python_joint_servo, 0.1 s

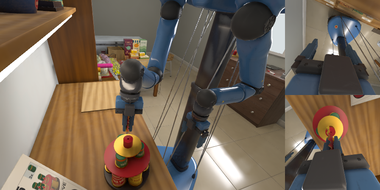R joints -42 29 92 1 -113 -26, 472 145 246, 9 11 -99, 93 -36 4, 13. L joints 0 -46 143 0 -97 0, 166 216 131, 0 0 -100, 0 -100 0, 94. Torso joints 807. Base. Camera 629 516 645, -42 -74 -53, -89 45 8
right.servo_j([-0.736, 0.513, 1.608, 0.024, -1.978, -0.459])
right.gripper.move(0.013)
left.servo_j([0.002, -0.801, 2.494, -0.001, -1.693, 0.000])
left.gripper.move(0.094)
torso.move(0.807)
base.move(0.000, 0.000, 0.000)

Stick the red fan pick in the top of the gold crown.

right.servo_j([-0.753, 0.575, 1.497, 0.024, -1.979, -0.424])
right.gripper.move(0.000)
left.servo_j([-0.001, -0.801, 2.495, 0.000, -1.693, 0.004])
